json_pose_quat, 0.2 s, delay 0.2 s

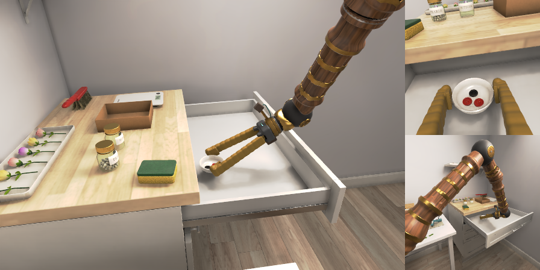R 893 -336 59, 62 62 -48, 71 -70 0, 86. Camera 441 274 571, 56 -68 -47, -79 -61 -4
{"arm": {"position": [0.893, -0.336, 0.059], "rotation": [0.195, -0.795, -0.331, -0.469], "gripper": 0.086}}

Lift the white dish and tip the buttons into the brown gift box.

{"arm": {"position": [0.905, -0.369, 0.138], "rotation": [0.196, -0.795, -0.332, -0.468], "gripper": 0.070}}
